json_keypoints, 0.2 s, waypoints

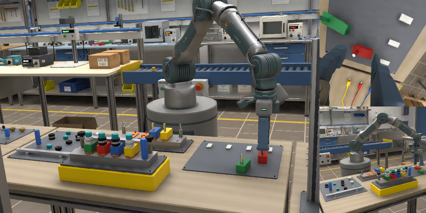R 554 352 54, 0 -1 -100, -99 11 0, 65. Base. Camera 1765 273 496, -95 -20 -25, -19 98 -6
{"arm": {"points": [554.4, 353.1, 174.2, 596.5, 347.2, 54.1, 511.6, 356.5, 54.3]}, "base": [0.0, 0.0, 0.000]}

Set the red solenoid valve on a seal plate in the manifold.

{"arm": {"points": [554.1, 352.4, 150.4, 596.3, 346.6, 30.3, 511.4, 355.9, 30.4]}, "base": [-0.1, 0.0, 0.000]}
